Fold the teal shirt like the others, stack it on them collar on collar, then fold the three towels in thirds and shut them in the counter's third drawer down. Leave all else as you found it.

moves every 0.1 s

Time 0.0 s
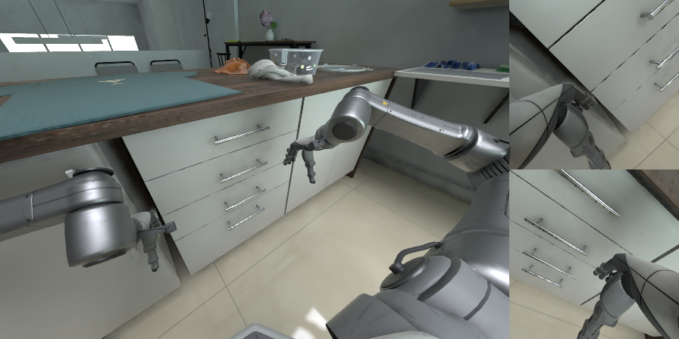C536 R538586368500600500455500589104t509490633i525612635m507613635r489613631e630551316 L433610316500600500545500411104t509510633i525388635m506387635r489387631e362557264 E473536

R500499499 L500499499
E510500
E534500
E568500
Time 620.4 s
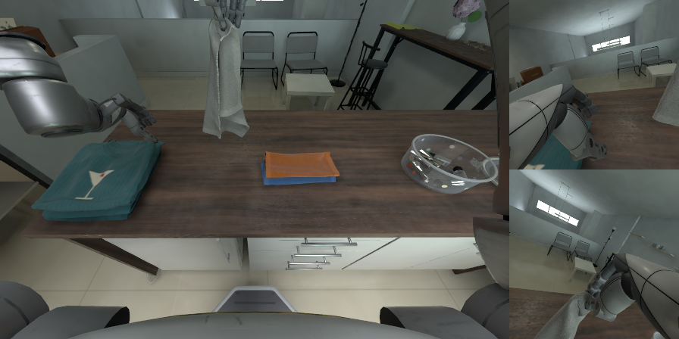C549 R485516378498592540545465582001t516534634i526551635m507552636r489551632e559487317 L424576358528589535545520413059t512487634i525412635m507411635r489411631e358507265 E500549

R500498499501510505500t505540481 L506503499504490495500
R500498500500510505500t505540481e486494495 L506503499504490495500
R500498500500510505500t505540481 L506503499504491495500
R500497499500510504500t505540481e486494494 L506502498505490495500
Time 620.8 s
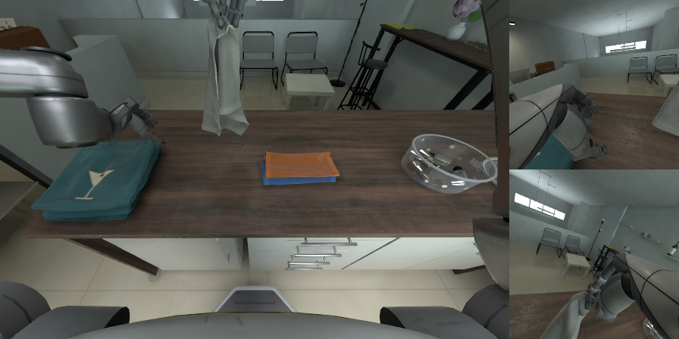C549 R484516378498591540557468576001t516535634i526551635m507552636r489551632e555485315 L426578358529586543557521420059t512487634i525412635m507411635r489411631e361506271 E500549

R500499499500510504500t505540481e486493493 L507502499504490496500
R501498500500510505500t505540481e486491492 L507502499504490496500
R501498500500509505500t505540481e486493492 L506503499504490495500
R500497500501509505500t505540481 L507503499504490495500
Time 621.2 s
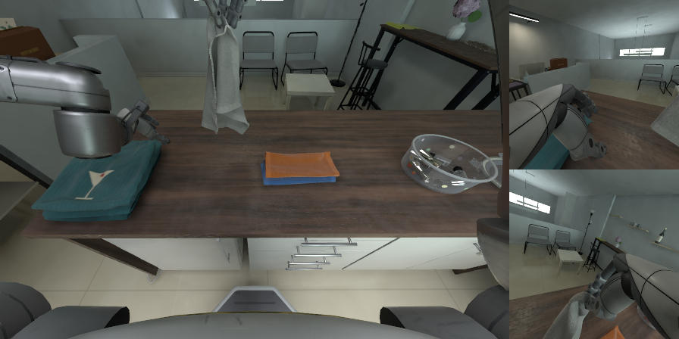C549 R484516379497591540569472567001t516535634i526551635m507552636r489551632e549481312 L428579359528580552570521431059t512487634i525412635m507411635r489411631e364505279 E500549

R500498499501510505500t505540481e486498496 L506503499504490495500
R501498499500510505500t505540481e485496494 L506503499504490495500
R501498500500510504500t505540481 L507503499504491495500
R500497500500510504500t505540481e485499496 L507503499504490495500
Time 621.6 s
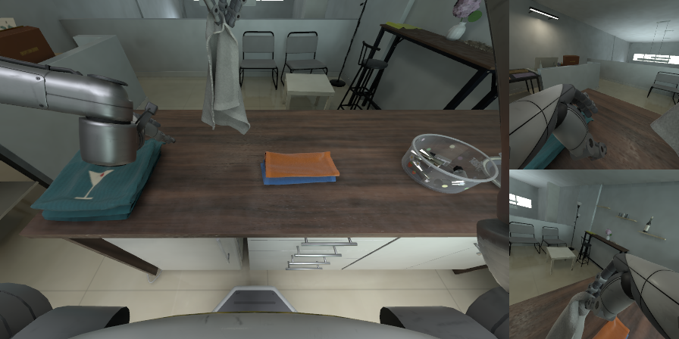C549 R483515379497591541581478554001t516535634i526551635m507552636r489551632e544479309 L430580359526574562581518445059t512487634i525412635m507411635r489411631e369505288 E500549

R500498500500510505500t505540481e485498495 L507502500505490495500
R501498500500510505500t505540481 L507503500504490496500
R501498499500509505500t505539481e486501497 L507503499504490496500
R501498499500509504500t505539481 L507503499504490495500
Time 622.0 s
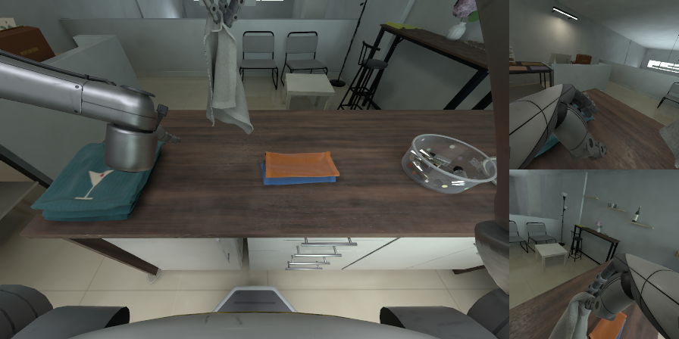C549 R483514380497591542589484543000t516535634i526551635m507552636r489551632e538478307 L433582360521569570590515459059t512487634i525412635m507411635r489411631e376506298 E500549

R501498499501510505500t505539481e485502497 L506503499504490495500
R500498500501510505500t505539481 L506503500504490495500
R500498500500510505500t505539481e484502497 L507503500505490495500
R500498500500510505500t505539481 L507503499505490495500
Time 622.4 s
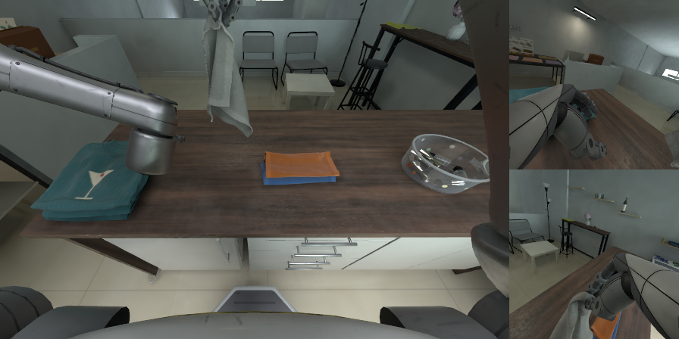C549 R482514380497590542595490529000t516535634i526551635m507552636r489551632e533479306 L435583360515562577596510473059t512487634i525412635m507411635r489411631e382510306 E500549

R500498499500509504500t505539481 L507503499504491495500
R501499499500509504500t505539481e486507500 L507503500504491495500e518505517
R501499500500510505500t505539481 L507503500504490495500e523499517
R501498500501510505500t505539481 L508502500504490495500e526496516
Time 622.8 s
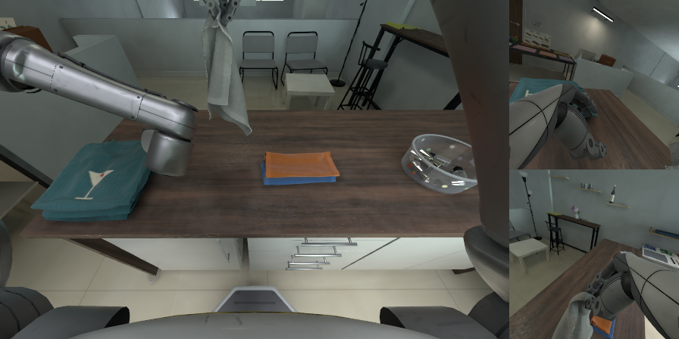C549 R482514381497590543598495517000t516535634i526551635m507552636r489551632e528480305 L436584361509557581599504486059t512487634i525412635m507411635r489411631e390511314 E500549

R501498499501509505500t505539481 L508503499504490495500e524496515
R501498499500506503500t505539481 L505501499503493497500e516498510
R501499498500503501500t505539481 Le506499504
Rt505539481
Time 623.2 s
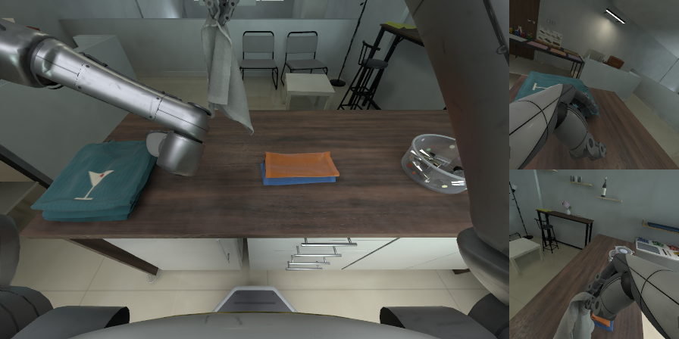C549 R482514381497590544600500508000t516535634i526551635m507552636r489551632e525482306 L438585361504554584600500496059t512487634i525412635m507411635r489411631e397510318 E500549

Rt505539481
Rt505539481
Rt505539481
R503499499t505539481 L502499500
